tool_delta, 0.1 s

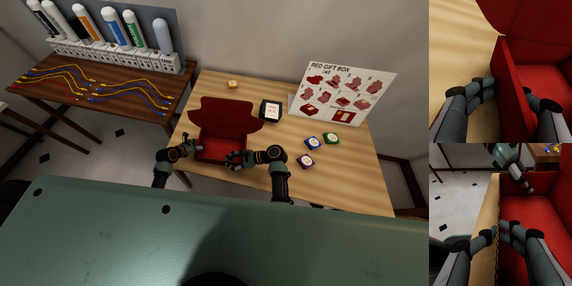R 65 674 247, -79 60 11, 13 0 99, 0, tips 0 -11 144, 12 4 146, -12 5 145. L -85 704 367, 48 64 60, 87 -28 -40, 26, tips 0 25 145, 12 -18 146, -12 -18 146. Base. Camera 739, 0 89 46, 100 0 0

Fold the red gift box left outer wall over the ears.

R499500500500500500500t500513494i500489495m500491495 L505497503495504504474t500473488i500519491m500519492 B500500500
